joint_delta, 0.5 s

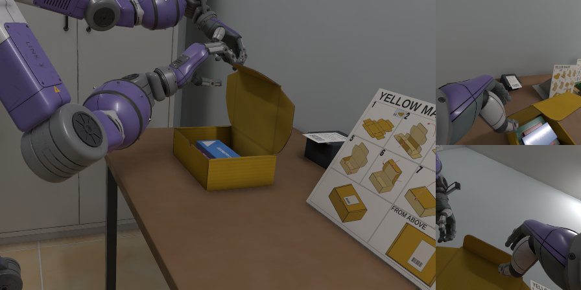R joints 51 29 -57 110 -71 -50 99, 569 -28 1014, 94 20 -29, 30 -1 95, 41, tips 15 19 125, 21 74 125, 4 75 125, -12 74 121. L joints 94 22 -21 35 74 -80 3, 682 182 1012, -25 -70 -67, -97 18 17, 43, tips 15 -18 124, 21 -76 125, 4 -76 125, -13 -76 122. Torso joints 437. Base. Camera 140 -990 1172, 39 87 -31, 92 -39 8

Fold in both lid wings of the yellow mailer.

R494507523569616494388502t500499500i500501500m500501500r500502500 L499500500502500500501499t500500500r500500500 B500500500
